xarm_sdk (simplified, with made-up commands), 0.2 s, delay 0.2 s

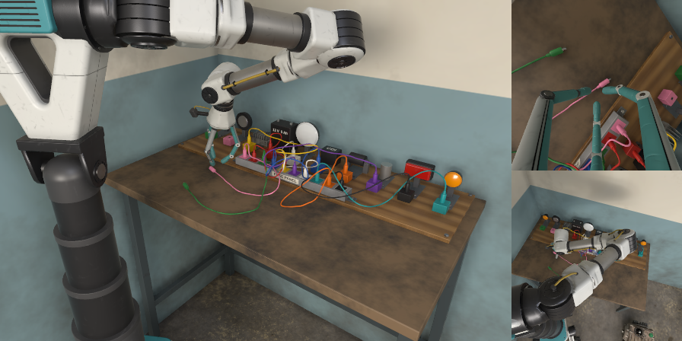R 466 -192 59, 22 20 -96, 92 -36 14, 27, tips 0 -19 200, 17 10 200, -17 10 199. Base. Camera -655 -488 608, 88 13 -46, 14 -99 -1
arm.set_servo_cartesian([466.1, -191.7, 59.0, 171.6, -15.1, 71.0])
arm.set_gripper_position(130)
arm.move_thumb(0.0, -19.4, 199.6)
arm.move_index(17.3, 9.8, 199.5)
arm.move_middle(-17.3, 10.3, 199.5)
base.move(0.0, 0.0, 0.0)

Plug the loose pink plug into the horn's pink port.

arm.set_servo_cartesian([475.1, -184.8, 49.4, 170.8, -15.4, 71.2])
arm.set_gripper_position(74)
arm.move_thumb(0.0, -12.4, 198.1)
arm.move_index(8.8, 5.3, 197.5)
arm.move_middle(-9.3, 5.3, 197.5)
base.move(0.1, -0.1, 0.0)
